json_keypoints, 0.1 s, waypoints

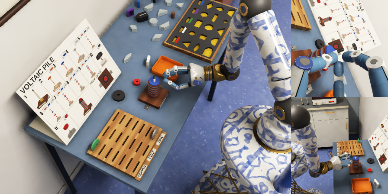R 507 96 134, 68 72 -13, 68 -55 49, 8, tips 0 -12 145, 12 7 146, -10 4 145. Base. Camera -32 725 1171, 42 -40 -82, -69 -72 0
{"arm": {"points": [425.8, 9.2, 149.0, 497.8, 103.7, 127.0, 516.9, 88.1, 140.8], "thumb": [0.0, -11.9, 145.2], "index": [12.5, 6.8, 145.6], "middle": [-9.6, 3.7, 144.8]}, "base": [0.0, 0.0, 0.000]}

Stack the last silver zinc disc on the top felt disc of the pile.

{"arm": {"points": [420.6, 23.7, 181.6, 492.5, 110.8, 137.8, 515.5, 92.9, 152.1], "thumb": [0.0, -14.6, 146.2], "index": [13.4, 7.8, 146.8], "middle": [-12.1, 6.4, 146.6]}, "base": [0.0, 0.3, 0.000]}
